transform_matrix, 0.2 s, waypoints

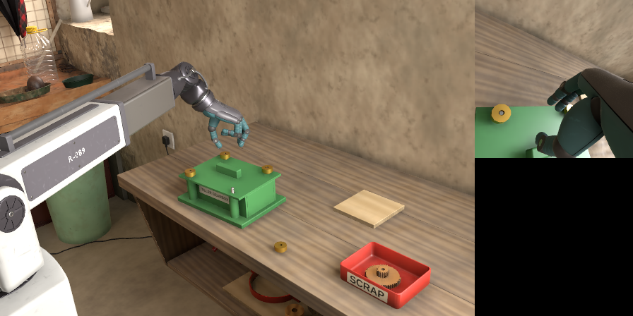R 789 81 160, 1 0 -100, 73 -68 0, 43, tips 16 19 122, 24 77 123, 6 76 123, -9 30 76, -18 32 67. Base. Camera -257 -791 743, 70 57 -42, 60 -79 -7
matrix: 0.680 0.733 0.008 0.789 0.733 -0.681 0.003 0.081 0.007 0.004 -1.000 0.160; gripper: 0.043; thumb: 0.016 0.019 0.122; index: 0.024 0.077 0.123; middle: 0.006 0.076 0.123; ring: -0.009 0.030 0.076; little: -0.018 0.032 0.067
base: 0.000 0.000 0.000

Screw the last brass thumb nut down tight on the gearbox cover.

matrix: 0.600 0.800 0.008 0.757 0.800 -0.600 0.003 0.032 0.007 0.005 -1.000 0.149; gripper: 0.042; index: 0.024 0.076 0.123; middle: 0.007 0.077 0.123; ring: -0.009 0.031 0.078; little: -0.017 0.033 0.068
